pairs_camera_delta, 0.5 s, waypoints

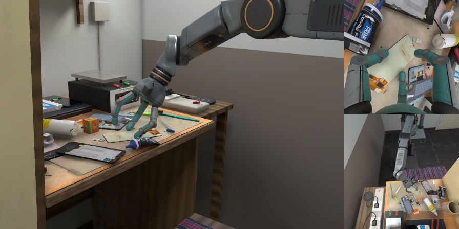R -122 35 950, -54 84 2, -71 -47 52, 65, tips 0 -40 147, 34 20 147, -36 23 147. Camera 341, 3 -96 -29

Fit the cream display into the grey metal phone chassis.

position x=-1 y=+1 z=+1 rotation rx=+0.0 ry=-0.1 rz=+0.1 grip=-20 thumb thumb_x=+0 thumb_y=+6 thumb_z=-2 index index_x=-6 index_y=-4 index_z=-2 middle middle_x=+7 middle_y=-6 middle_z=-3
